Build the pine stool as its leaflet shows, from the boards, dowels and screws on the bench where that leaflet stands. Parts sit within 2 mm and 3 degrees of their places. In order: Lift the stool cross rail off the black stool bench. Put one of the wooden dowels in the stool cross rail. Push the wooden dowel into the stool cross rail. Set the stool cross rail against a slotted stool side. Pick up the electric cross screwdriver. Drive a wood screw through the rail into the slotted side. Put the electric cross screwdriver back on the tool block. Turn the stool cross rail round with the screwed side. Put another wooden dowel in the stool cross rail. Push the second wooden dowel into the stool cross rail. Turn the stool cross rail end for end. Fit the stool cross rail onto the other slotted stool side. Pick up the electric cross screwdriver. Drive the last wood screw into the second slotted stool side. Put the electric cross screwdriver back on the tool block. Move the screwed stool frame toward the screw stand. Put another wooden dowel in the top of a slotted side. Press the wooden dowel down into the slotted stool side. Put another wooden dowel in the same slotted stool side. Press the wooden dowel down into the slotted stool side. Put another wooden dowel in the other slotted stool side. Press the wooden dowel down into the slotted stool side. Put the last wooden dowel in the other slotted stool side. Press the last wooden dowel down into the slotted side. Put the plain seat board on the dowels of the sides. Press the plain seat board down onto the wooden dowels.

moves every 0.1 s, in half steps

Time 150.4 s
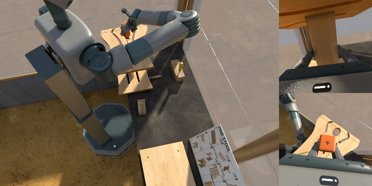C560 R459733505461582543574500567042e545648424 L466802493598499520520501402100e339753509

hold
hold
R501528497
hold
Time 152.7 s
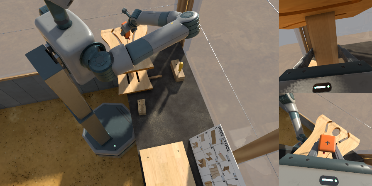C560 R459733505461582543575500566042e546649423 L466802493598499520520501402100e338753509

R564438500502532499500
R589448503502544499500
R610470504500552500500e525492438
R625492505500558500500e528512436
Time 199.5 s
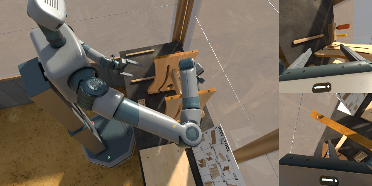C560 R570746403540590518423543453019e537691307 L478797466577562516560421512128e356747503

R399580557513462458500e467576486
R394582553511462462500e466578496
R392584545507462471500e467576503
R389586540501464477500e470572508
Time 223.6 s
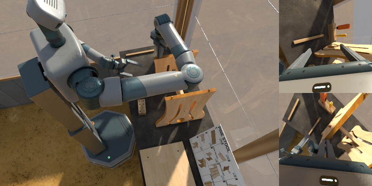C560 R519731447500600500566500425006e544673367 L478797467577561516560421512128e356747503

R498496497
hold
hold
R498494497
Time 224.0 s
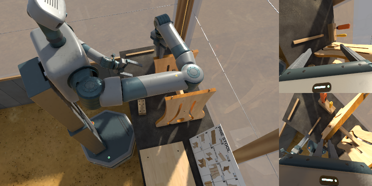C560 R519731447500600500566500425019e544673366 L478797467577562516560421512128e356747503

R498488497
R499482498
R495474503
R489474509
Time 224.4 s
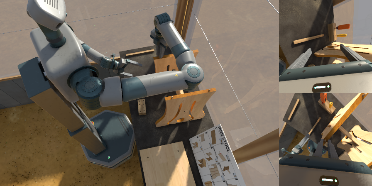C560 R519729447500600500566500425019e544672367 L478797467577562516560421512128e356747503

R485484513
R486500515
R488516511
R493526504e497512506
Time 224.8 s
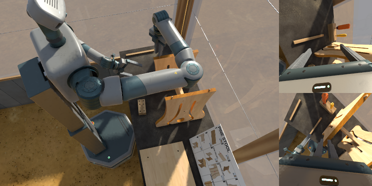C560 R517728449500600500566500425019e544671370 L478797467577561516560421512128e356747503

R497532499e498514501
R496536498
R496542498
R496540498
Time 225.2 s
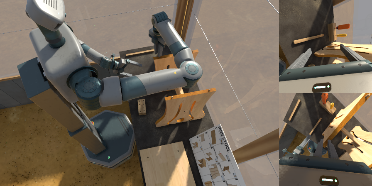C560 R517730450502600500565499424019e544672370 L478797466577561516560421512128e356747503

R496538498
hold
R500534496
hold
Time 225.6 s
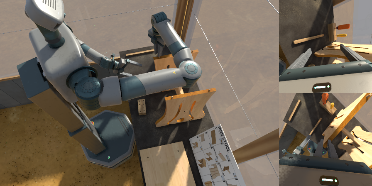C560 R516731450502600500566499424019e543672371 L478797467577561516560421512128e356747503

hold
hold
hold
R501522493
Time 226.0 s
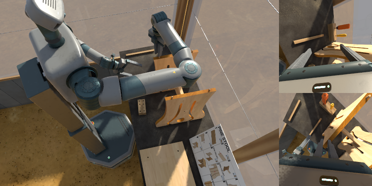C560 R517731451502600500566499424019e543672371 L478797467577561516560421512128e356747503

R497512490
R496486493
R501498497500500500500
hold
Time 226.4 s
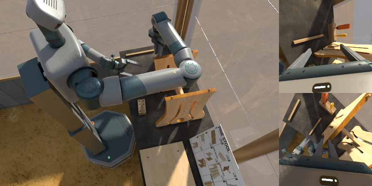C560 R517731450502600500566499424019e543672371 L478797467577561516560421512128e356747503

hold
hold
L498498497
hold
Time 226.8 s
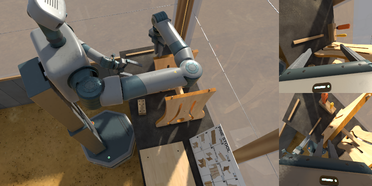C560 R517731450502600499566498424019e543672371 L478797467577562516560421512128e356747503

R496494498
R499488498 L499500498
R499474498
R498458497
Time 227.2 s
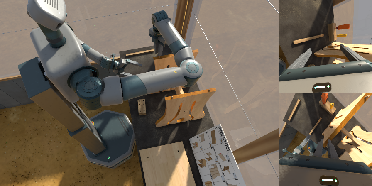C560 R517728450502600499566499425019e543671371 L478797467577562516560421512128e356747503

R498438497
R498428497
R498436497e503452501
R498450497e501454502
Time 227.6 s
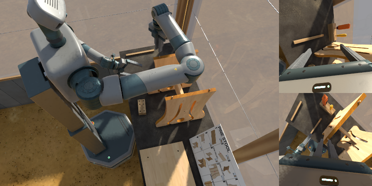C560 R517719450502600500566499425019e544665371 L478797467577561516560421512128e356747503

R498470497
hold
hold
hold
hold
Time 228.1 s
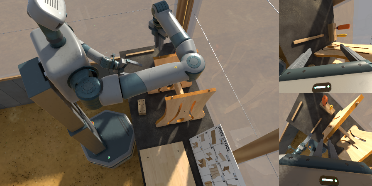C560 R517716450502600499566498425019e544661372 L478797467577561516560421512128e356747503

B496498501
B487494503
B475488506
B464483508
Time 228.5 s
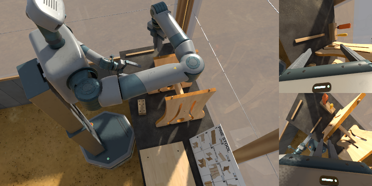C560 R514716448501600499566498425019e541661368 L475797464577562516560421513128e352747498

B455479510
B448475511
B444473512
B443472513
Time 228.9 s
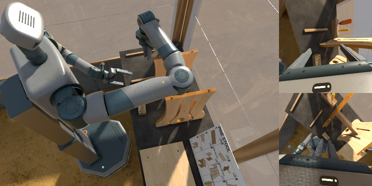C560 R497715430502600500569498427019e528660352 L458797445577561519560421514128e335747476

B444473513
B448475512
B453478511
B461481509
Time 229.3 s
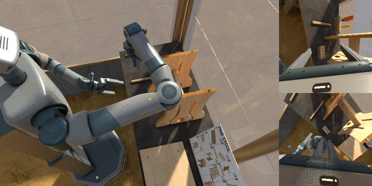C560 R484715414502600500571499430019e516661336 L444797428576561522559421516128e318747453

B471486507
B483492504
hold
hold
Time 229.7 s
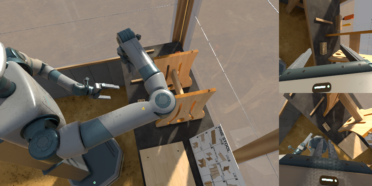C560 R477715405502600500572499431019e511661330 L437796418576561523559421517128e313747444

hold
hold
hold
hold
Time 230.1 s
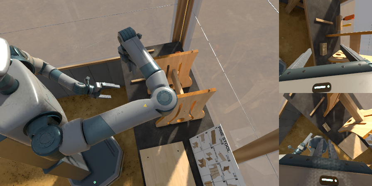C560 R477716407502600499572498431019e511661330 L437797419575562523559421517128e312747444

hold
hold
hold
hold
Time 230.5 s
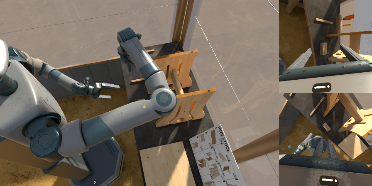C560 R477716406502600500572499431019e511661330 L437797419575562523559421517128e312747444

hold
hold
R501502486505498502500
R504506475512496505500
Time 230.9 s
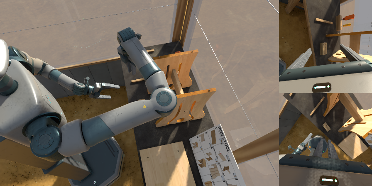C560 R477716406502600500572499431019e512661330 L437797419575561523559421517128e312747444

R511516450524490510500
R516522427533486514500
R520530401544482517500
R523532386552478519500
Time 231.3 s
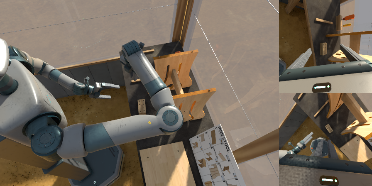C560 R479719397495599516576514437019e517668310 L437797419575562523559421517128e312747444

R522534377557476520500
R523534374558476522500
R521532375558474522500
R521530375558476522500
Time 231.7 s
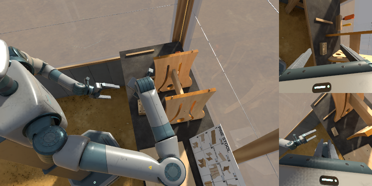C560 R483724380482589541580538454019e514681265 L437797419575562523559421517128e312747444

R521526383556478521500
R520524390552480519500
R520522397548480516500
R520522401547482515500
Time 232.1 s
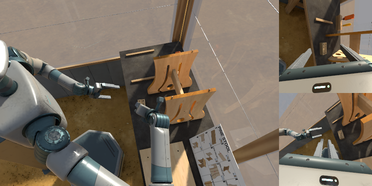C560 R486730358463568564578560482019e498681232 L437797419575562523559421517128e312747444

R520522401546484516500
R517530401547492517500
R512540404546500516500
R508538424536508512500
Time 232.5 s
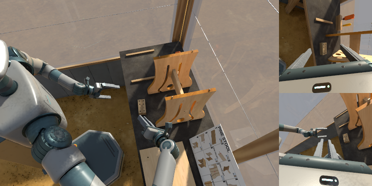C560 R489734344454549574573568501019e488677217 L438797419575562523559421517128e313747444

R503528452523510508500
R501518477512510505500
R496514489506508503500
R495512491505508502500
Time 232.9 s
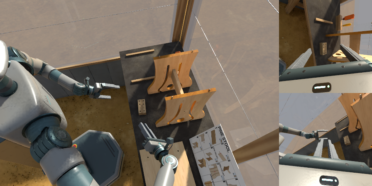C560 R490739336456536582570571507019e484676214 L438797419575562523559421517128e312747444

R496512489504508502500
R496512489504508502500
R494514490504506502500
R495514491504506502500e489514493
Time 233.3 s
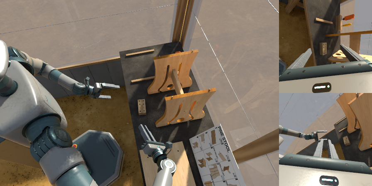C560 R490741334459533585569572505019e483675213 L438797419575562523559421517128e313747444

R495514491504508502500e484516488
R495514491504508502500e479526487
R495512491504508502500e475528484
R494512490505508502500e472532483
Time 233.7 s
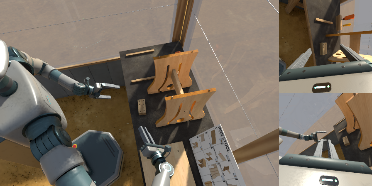C560 R489744333462530587568573504019e480678211 L438797419575562523559421517128e313747444

R495514487505510502500e467536482
R495522482506514503500e458544478
R495528480507518505500e449548474 L498498501
R493534476508522507500e439556473
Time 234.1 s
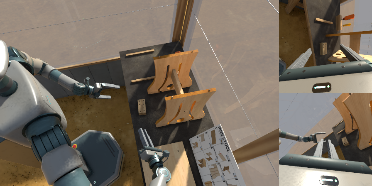C560 R489747331466527590568574503019e474684207 L438797419575562523559421517128e313747444

R493536476508522507500e433558471
R492538474508522507500e430558473
R491550468510530510500e404578472
R491572455515542514500e357608471
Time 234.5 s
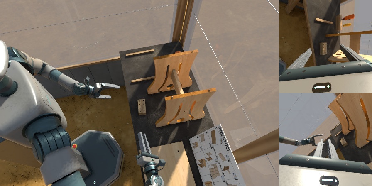C560 R489753327477522595565576498019e463694203 L438797419575562523559421517128e313747444

R487594441519554517500e308636477
R486606430522562519500
R485610426524566518500
R487612425525566520500
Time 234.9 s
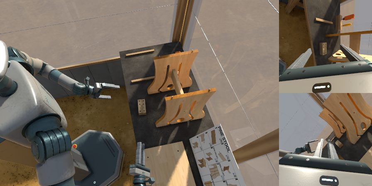C560 R487770316508509599554584489019e431716201 L438797419575562523559421517128e313747444

R487614425523566521513
R486614423523566521500
R485616421522566519500e306610624
R484616419522566519500e321606651
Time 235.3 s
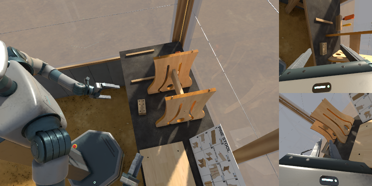C560 R486788303542499591538591483032e398734214 L438797419575562523559421517128e313747444

R484618419525566520500e345600673
R483618418525566520500e377590684
R484620415525566520500e409580689
R484620415523566521500e442572689
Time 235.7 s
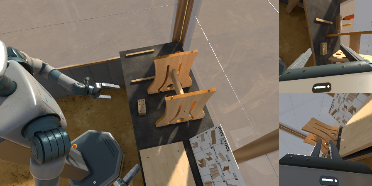C560 R483807289572494569523596485032e377750242 L437797419575561523559421517128e313747444

R481622414523566521500e473564680
R481622414526564522500e503556668
R484618422525560520500e532550645
R492606433521554518500e553544617
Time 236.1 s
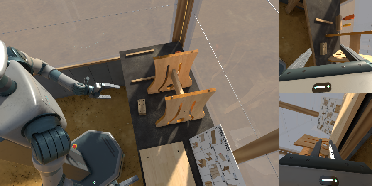C560 R480824277590495543509599492032e375759269 L437797419575561523559421517128e313747444

R502588451515542514500e563534586
R515566469510528510500e566528559
R521544484506516506500e559520536
R521528493e547516522
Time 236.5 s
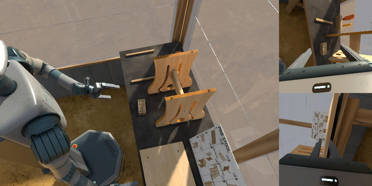C560 R480838269598499522501600499032e385764280 L437797419575562523559421517128e313747444

R517514497
hold
hold
hold
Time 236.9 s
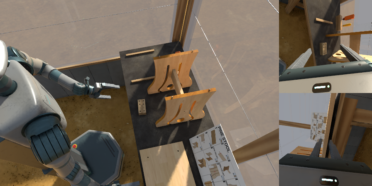C560 R482841269598500520500600500032e389765281 L437797419575562523559421517128e313747444

hold
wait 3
R500500500
R500502500
hold
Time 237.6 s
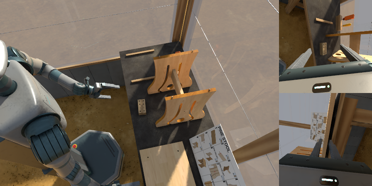C560 R482841269598500520500600500032e389765281 L437797419575561523559421517128e313747444

hold
hold
R502498499
R506498499
R514498501
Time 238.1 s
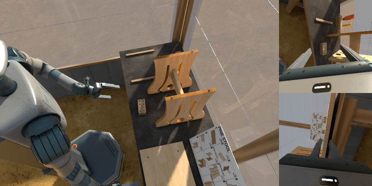C560 R483841269598500520500600500032e389765281 L437797419575561523559421517128e313747444

R522498502502502499500
R530498504
R537498504
R541498507
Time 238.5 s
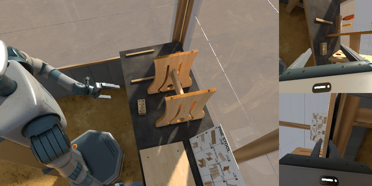C560 R488841270598500519500600501032e392766282 L437797419575561523559421517128e313747444

R543498508
R543500508
R541500507
R535500505
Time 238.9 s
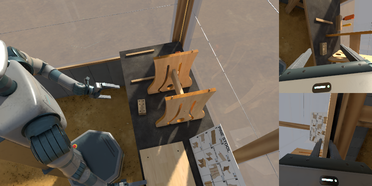C560 R494841271598500519500600501032e396767283 L437797419575562523559421517128e313747444

R528498505
hold
hold
hold
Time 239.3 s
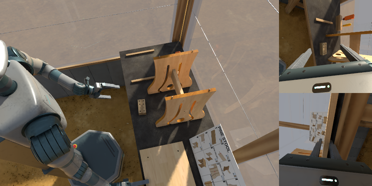C560 R498841272598500519500600501032e398767283 L437797419575562523559421517128e313747444

R499500498500500500468
hold
hold
hold
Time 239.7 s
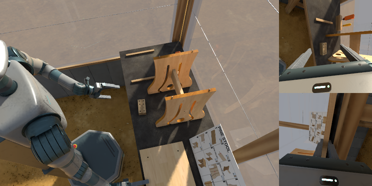C560 R498841272598500519500600500021e399767283 L438797419575562523559421517128e313747444

hold
R492494498
R484494495
R466496492
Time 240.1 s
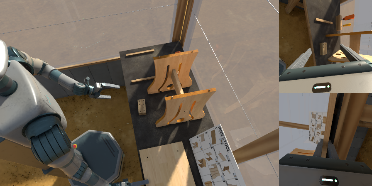C560 R497841272598501519499600500021e398767283 L438797419575562523559421517128e313747444

R447496488
R433496487501500497500
R428496486
R426494487
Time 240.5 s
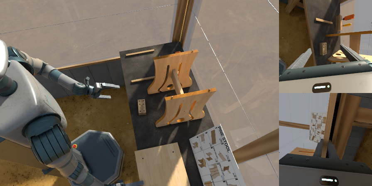C560 R489841270598501519499600500021e392766283 L438797419575562523559421517128e313747444

R425494485
R429492485
R429496485
R443496489
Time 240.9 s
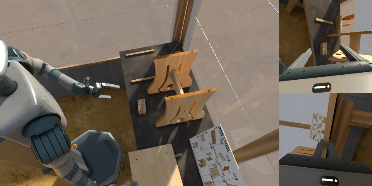C560 R476842268598501519499600500021e386765282 L437797419575562523559421517128e313747444

R460496490501500497511
R475494493
R487494498
hold
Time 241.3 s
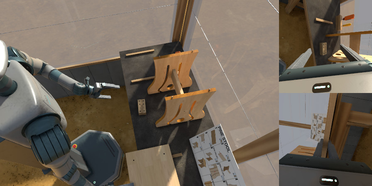C560 R473841267598501519499600500021e384764281 L438797419575562523559421517128e313747444

hold
hold
hold
hold
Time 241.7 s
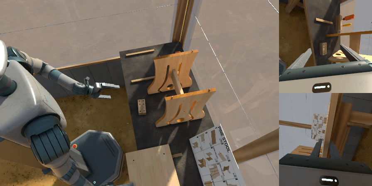C560 R472841267598500519500600500032e384764281 L437797419575561523559421517128e313747444

hold
R509500500
R520500503
R536500507
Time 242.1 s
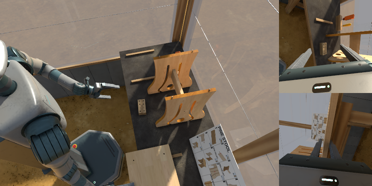C560 R474841267598500519500600500032e385764281 L437797419575561523559421517128e313747444

R552500510e524506498
R561500511e529506498
R566500511e534508499
R567500513
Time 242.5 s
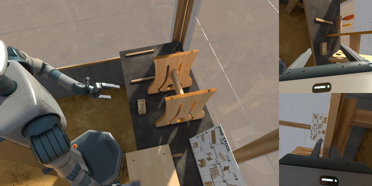C560 R484841269598499519501600500032e389765281 L437797419575561523559421517128e313747444

R567500513
R561500511
R554500511
R541500507
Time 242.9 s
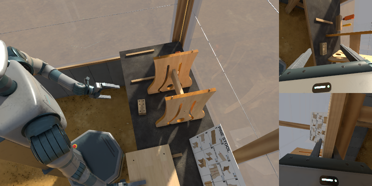C560 R493841271598499519501600500032e396766282 L437797419575562523559421517128e313747444

R527500503
R514498501500498500500
hold
hold
